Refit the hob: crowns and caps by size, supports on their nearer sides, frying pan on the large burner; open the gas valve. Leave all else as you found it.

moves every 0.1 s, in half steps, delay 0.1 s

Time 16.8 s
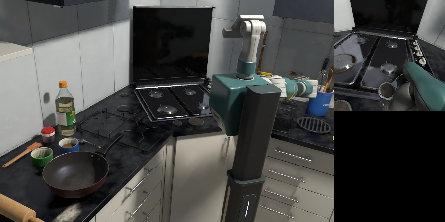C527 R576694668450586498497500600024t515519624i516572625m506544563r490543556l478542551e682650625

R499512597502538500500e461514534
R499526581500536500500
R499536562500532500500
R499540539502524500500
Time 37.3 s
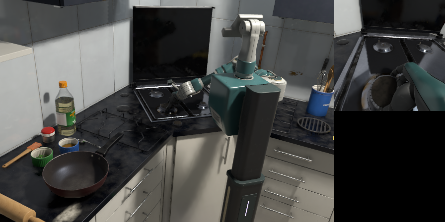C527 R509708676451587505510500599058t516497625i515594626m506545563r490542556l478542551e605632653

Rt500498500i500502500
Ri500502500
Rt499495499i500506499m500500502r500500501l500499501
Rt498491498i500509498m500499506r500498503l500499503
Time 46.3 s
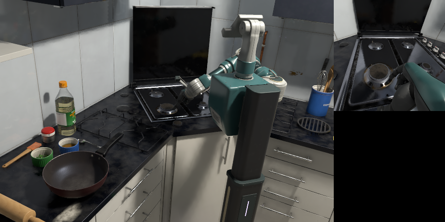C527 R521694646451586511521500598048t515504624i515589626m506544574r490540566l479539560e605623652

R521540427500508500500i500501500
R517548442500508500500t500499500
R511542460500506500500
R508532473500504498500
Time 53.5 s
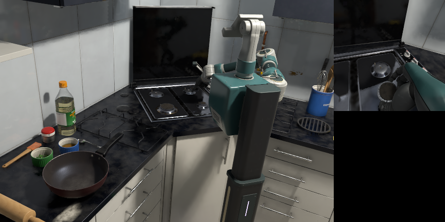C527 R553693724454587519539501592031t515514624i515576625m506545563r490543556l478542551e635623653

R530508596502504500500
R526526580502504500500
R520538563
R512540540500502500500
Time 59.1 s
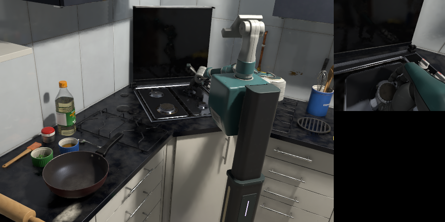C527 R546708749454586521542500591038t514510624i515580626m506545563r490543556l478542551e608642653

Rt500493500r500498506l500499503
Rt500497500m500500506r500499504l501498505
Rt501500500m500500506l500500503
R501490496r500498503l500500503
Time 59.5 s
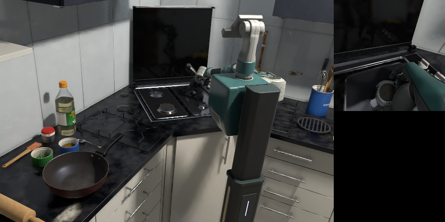C527 R546708749454586521542500591049t514503624i515590626m506544571r490541561l478540556e608641653

R501478496r500498503l500500502
R508466492m500500501r500499503
R515462486l501500501
R514472488r500501501l501500501
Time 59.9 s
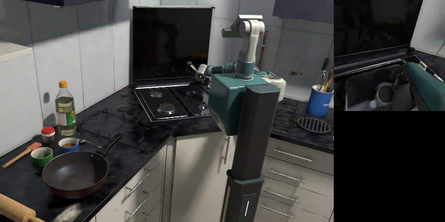C527 R548702748454586521542500591049t515503624i515590626m506544574r490539564l478540558e613637654

Rr500501501
Rr500501501
Rr500500501l500499501
Rr500500501
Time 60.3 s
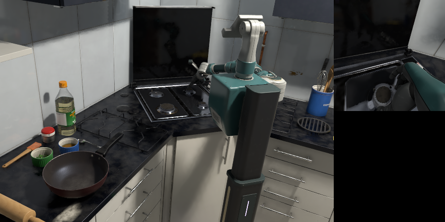C527 R548701747454586521542500591049t515503624i515590626m506544574r490540565l479540559e614636654

R501498496
hold
R501498498
hold
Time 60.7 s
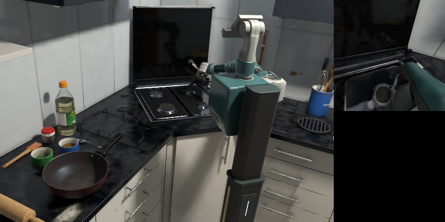C527 R549701747454586521541500591049t515503624i515590626m506544574r490540566l478539560e614636654

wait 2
Ri500501500
Rt500497500i500505500
Rt500491500i500510499
Rt500487499i500513498
Rt500488498i500511498
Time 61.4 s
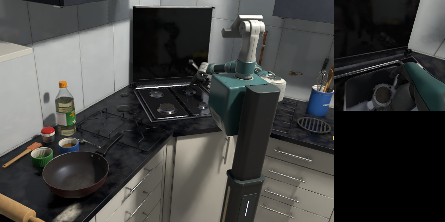C527 R549701747454586521542500591062t515495624i515600625m506544574r490540566l478539560e614636654

Rt500493499
hold
hold
hold
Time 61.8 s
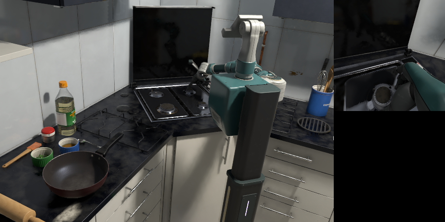C527 R549701747454586521542500591072t515488623i515606623m506544574r490540566l478539560e614636654

R495482489500496500500t500510502i500494502
R487464481500490498500t500515501i500489502
R469458458501484498500t500515499i500489501
R451466434501480496500t500510495i500488498
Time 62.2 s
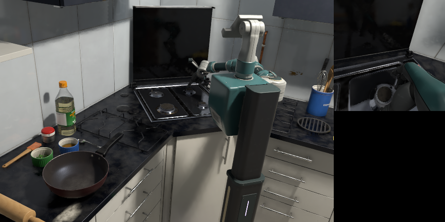C527 R544695742454587517534499594050t515504624i515594625m506544574r490540566l478539560e617631654

R436482417499476496500t500509489i500489492
R431494412499476496500t500504494i500489488
R431500410500476498500t500503494i500496492
R428500408500476498500t500503494i500497493
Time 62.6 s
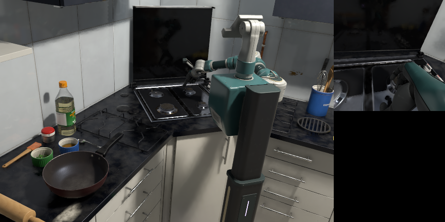C527 R531693726454588510519499598038t515510616i515582615m506544574r490540566l478539560e617627654

R428498408501476496500t500505496i500499501l501500499
R428498408501476496500t500502496i500499497l501500500e470488497
R428498408499476496500e466488496
R429500410500476498500t500499499e462490495
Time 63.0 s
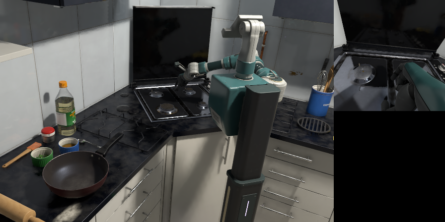C527 R516693707455589502502498600034t515514610i515581612m506544574r490540566l479539560e612624653

R429498410500476498500e464498494
R429498410499476496500e459502493
R428498408501476496500e454498491
R429500410501476496500e450496488
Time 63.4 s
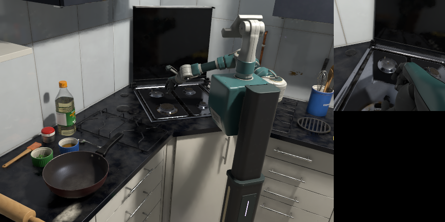C527 R499693686458591494482498598035t515513610i515581611m506544574r490540566l479539560e603623652

R429500410501476496500e449500486
R429498410500478498500e442500483
R429502410500478498500e444504481
R429506412501476496500e446520480
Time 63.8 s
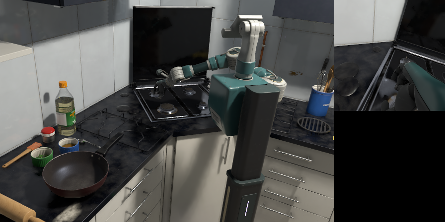C527 R484693667462592487465499594035t515513610i515581611m506544574r490540566l479539560e592623649

R434520417501476496500e455554484
R443532427500478498500
R453546442500478498500e471592484
R461552452501480498500e481602482
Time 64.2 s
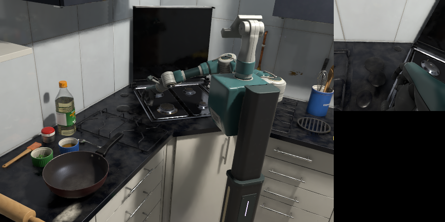C527 R473699654466592482452500588035t515513610i515581611m506544574r490540566l479539560e583635645

R475550467500486500500e483588481
R482536478500490502500e490556484
R493522489e496532491
R499506494e497512497
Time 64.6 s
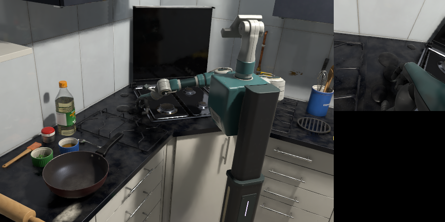C527 R469708649469593479445500583035t515513610i515581611m506544574r490540566l479539560e581649642

Re500500500
hold
hold
R499502496e497510497
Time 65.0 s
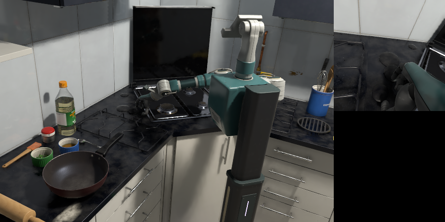C527 R469708649468593479445500584035t515513610i515581611m506544574r490540566l479539560e581649642

R496504493e494520493
R494506491e494522491
R494508491e494520491
R494508493e494516491
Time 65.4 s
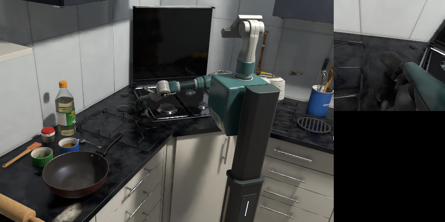C527 R468710648468593479445500584035t515513610i515581611m506544574r490540566l479539560e580652641

R496508493
R496506493
R496506491e492516492
R494506491e493522489
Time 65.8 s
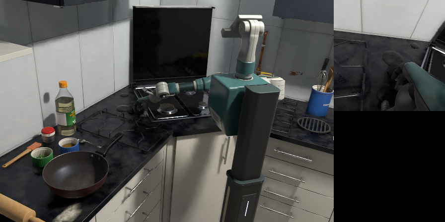C527 R467711647468593479445500584035t515513610i515581611m506544574r490540566l479539560e579655639

R496508493e498522490
R497508495e496512493
R499508494e494510493
R499508496
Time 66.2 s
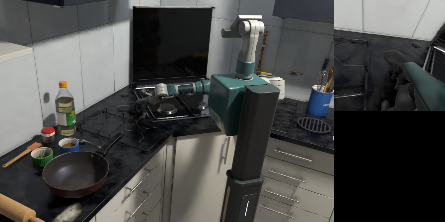C527 R466713646468593479445500584035t515513610i515581611m506544574r490540566l479539560e578658638

R500508498
R500508498
R501508498
R501510498
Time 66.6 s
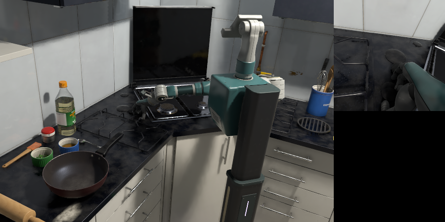C527 R465715645468593479445500584035t515513610i515581611m506544574r490540566l479539560e578659637

R502512500
R501498498
hold
Rt498499501
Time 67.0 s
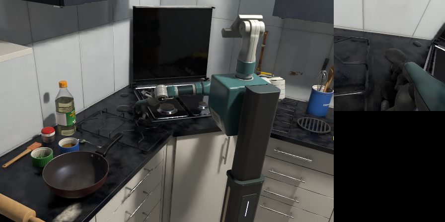C527 R466715646468593479445500584035t516513610i515581611m506544574r490540566l479539560e578659637

Rt499500500
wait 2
R502504500
R502508500t501502497i501497497
Rt501505497i501495497
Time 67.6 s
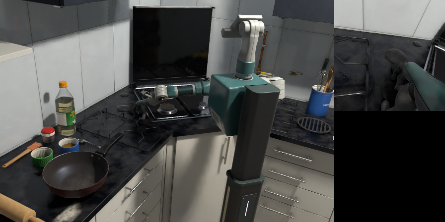C527 R466715645468593479445500584034t516513609i515580610m506544574r490540566l479539560e578659637

Rt500505497i501495497
R500502498t500505499i501496499
Rt500505500i501495500
Rt500505500i500495500
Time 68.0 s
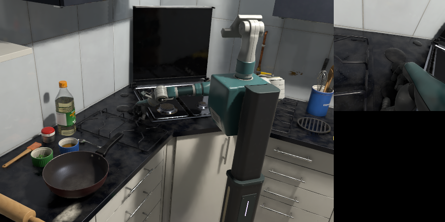C527 R466716646468593479445500584026t516519607i517575608m506544574r490540566l479539560e578659637

Rt500501500i500498500
Rt500503499i500497499m500500499r500501498l500500499
Rm500500497l500500498
Rt500504499i501496499r500500497l500500497
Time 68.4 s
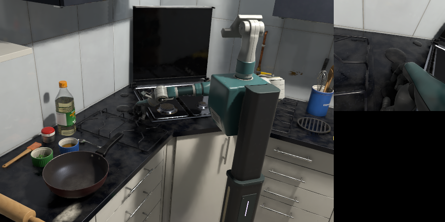C527 R466716646468593479445500584025t516519607i516574608m506544572r490541564l479539558e578659637

Rm500500497r500500497
Rl500501498
hold
hold
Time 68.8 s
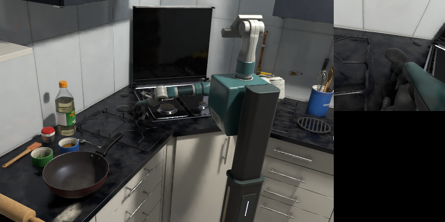C527 R466716646468593479445500584025t516519607i517574608m506544570r490541562l478540556e578659637

R500498498
R500494498
R500488498
R501484498
R501478498t500505499i500495499m500500499r500501499
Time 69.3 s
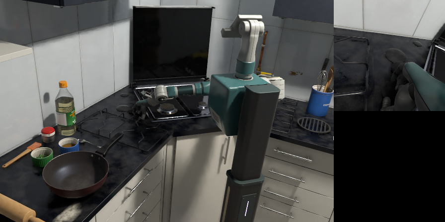C527 R465714645468593479445500584025t516519607i517574608m506544570r490541562l478540556e578658637

R502472500t501506498i501494498m500500498l501500499
R504464501502504500500t501507498m500500498r500501498
R511456503500508500500m500500497r500501497l500501498
R524438506500512500500t500505499i500494498m500500497l500500498
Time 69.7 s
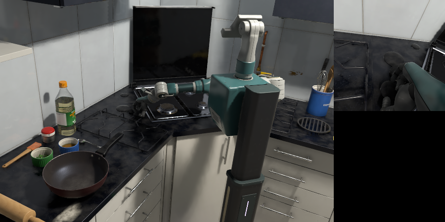C527 R466708646468593480447500585025t517519607i517574608m506544568r490541560l479540555e579655639

R540426513500518500500m500500497r500501497l500501498
R563434524500522500500t500506499m500501497l500501498
R584454531500522498500t500507498i501493497r500501498l500501498
R597478536500522498500t500508498i501492497
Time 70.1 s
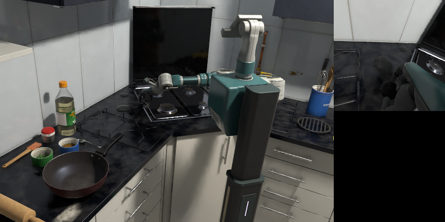C527 R479694651465593485461500592025t517519607i516574608m506545564r490543557l478542552e589648646

R602492539500520500500t500510498i501491497e585506529
R602500539500520500500t501511497i502490496
R602502539500520498500t501512497i502488496
R602502537500520498500
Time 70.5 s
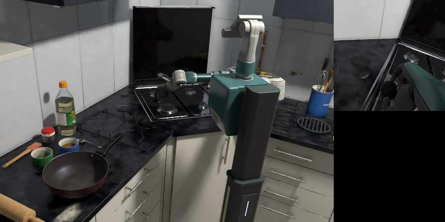C527 R498693659464593490473500596025t517519607i517574608m506545563r490543556l478542551e608649651

R602500537500520498500
R600500537500520500500
R600500537500520500500
R600500537500518498500t500510497i501490497m500500499
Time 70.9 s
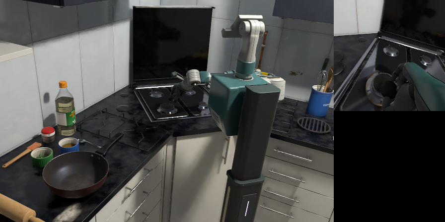C527 R520693667462593496488500599025t517519607i517574608m506545563r490543556l478542551e627649652

R598500538500520498500t500507498i501494498r499500499
R598500538500520498500t500505498i501495498
R598500538500520500500
R598498538500520500500
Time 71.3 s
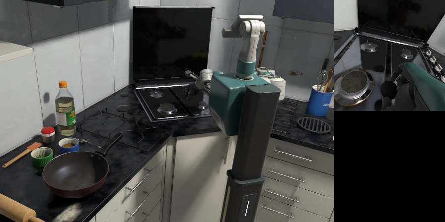C527 R541693676463593501502500600025t517519607i517574608m507545562r490543556l478542551e645647649

R598500538500520500500
R595506536500520498500
R591516535500520498500
R577530529500518498500t500506499i501493498
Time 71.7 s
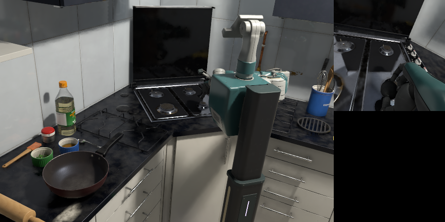C527 R563694684463593506517500599025t517519607i517574608m507545562r489543556l478542551e660646643

R559542523500516500500t500508498i501492497
R538542513500514500500t501507499i501493498
R522534507502510500500t500505498i500495498
R511518502
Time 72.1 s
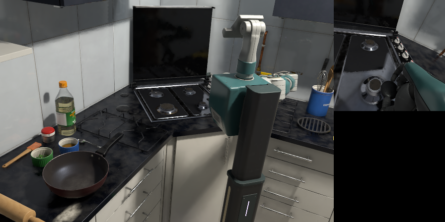C527 R574702689464593510528501596025t517519607i517574608m507545562r489543556l478542551e665649639

hold
Rt500506499i501494498
Rt500507499i501492498
Rt500508498i501491497
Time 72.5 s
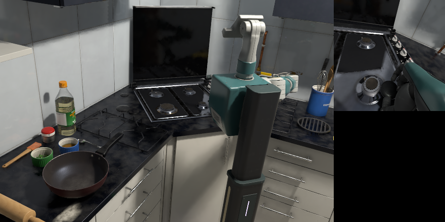C527 R576704689464593511529500596025t517520607i516574608m507545562r489543556l478542551e666649639

Rt501509498i502490497
R496498499t500508498i501492497
Rt500505498i501495498
hold
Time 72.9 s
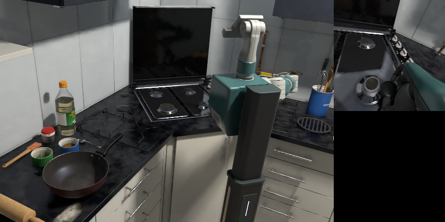C527 R575704690464593511529500596025t516519607i516574608m507545562r489543556l478542551e665650639

hold
R482502502t500506499i501493498
R467504508t500507498i501492497
R456508513t500509498i501491497
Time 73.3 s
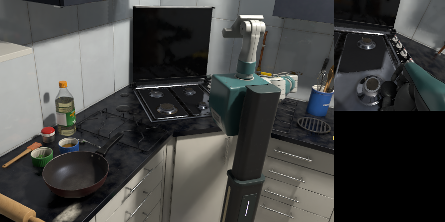C527 R572705691464593511529500596025t516519607i516574608m507545562r489543556l478542551e662650641

R456512515t501510497i502490496
R464514511t501511497i502489496
R477512508t501512497i502488496
R488508503
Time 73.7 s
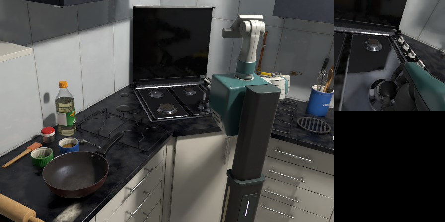C527 R564707694465593511529500596025t517520607i517574608m507545562r489543556l478542551e655653644

hold
hold
Rt500510497i501490496
Rt500506498i501494498l500500499
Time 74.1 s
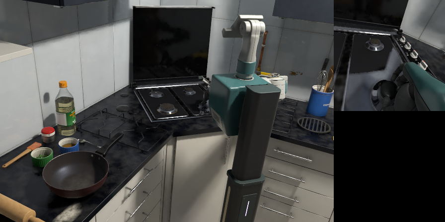C527 R564708694464593511529500596025t517519607i517574608m507545562r489543556l478542551e654653644

R500500500
R500504500t500507498i501492498
R498506500t500509498i501491497
R498506500t500510497i501490496
